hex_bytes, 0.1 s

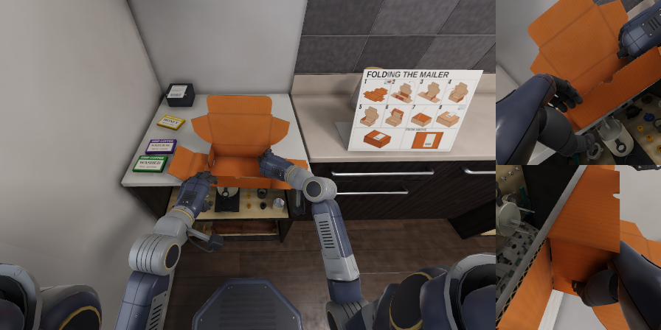R 78 512 438, 2 45 89, -100 -8 6, 0, tips 13 46 121, 20 57 127, 2 57 127, -11 40 118, -28 50 109. L -110 486 288, 16 84 52, -13 54 -83, 51, tips 15 -14 124, 21 -79 125, 4 -80 126, -12 -80 122, -28 -82 109. Base. Camera 554, 0 77 63, 100 0 0

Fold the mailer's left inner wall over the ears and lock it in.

8018047FD800800800FFF8008008008008008008008008008008008008008008006E78117CA8008237E0792800800800800800800800800800800800800800800800800800800
